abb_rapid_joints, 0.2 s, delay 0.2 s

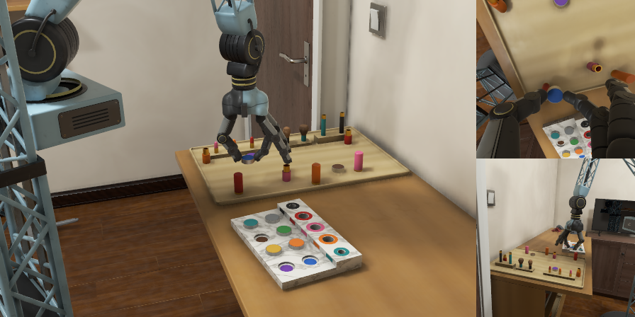R joints 36 33 14 135 -36 13 53, 472 -180 108, 2 -1 -100, 75 -67 2, 28, tips 0 -28 175, 30 100 175, 0 24 177, -30 99 175. Torso joints 609. Camera -374 -1220 690, 56 72 -41, 78 -63 -4
MoveAbsJ [36.3,33.4,14.3,135.3,-36.3,13.5,52.8], vmax, fine, tool0;
g_MoveTo 28.0;
Set_thumb [0.0,-27.6,175.4];
Set_index [30.3,99.6,174.7];
Set_middle [0.0,23.8,177.3];
Set_ring [-30.3,99.1,175.0];
Set_torso [608.7];

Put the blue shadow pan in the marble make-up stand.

MoveAbsJ [49.3,34.5,13.9,132.8,-33.1,14.5,46.9], vmax, fine, tool0;
g_MoveTo 13.4;
Set_thumb [0.0,-18.1,172.4];
Set_index [30.3,99.3,174.9];
Set_middle [0.0,10.9,172.9];
Set_ring [-30.3,98.9,175.1];
